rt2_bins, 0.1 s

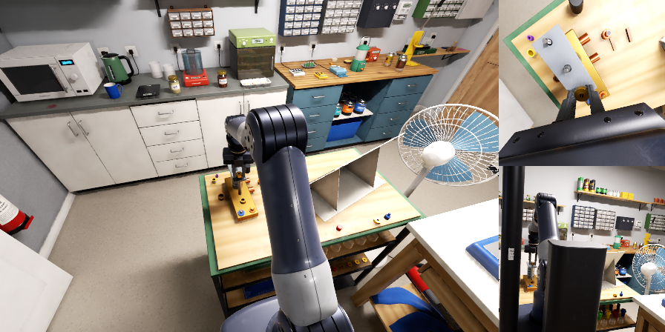R 607 21 167, 0 0 -100, -20 -98 0, 25. Base. Camera 22 133 759, 71 -19 -68, -25 -97 0

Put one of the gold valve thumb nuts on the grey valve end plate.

0 128 128 127 128 128 128 255 128 128 128
